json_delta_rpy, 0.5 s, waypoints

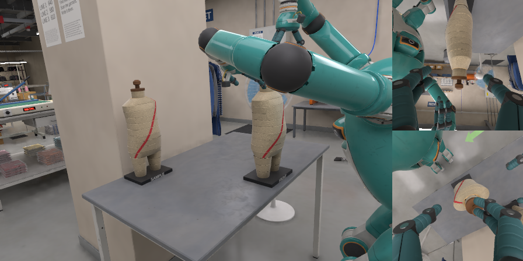R 350 -3 1203, 1 1 -100, 65 76 1, 60, tips 0 -39 145, 12 38 146, -12 38 147. L 445 146 1123, -19 -80 -57, 97 -24 1, 97, tips 0 58 145, 12 -56 147, -12 -56 147. Base. Camera 144 1029 1195, 50 -83 -24, -87 -50 -7

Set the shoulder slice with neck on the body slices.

{"done": true}
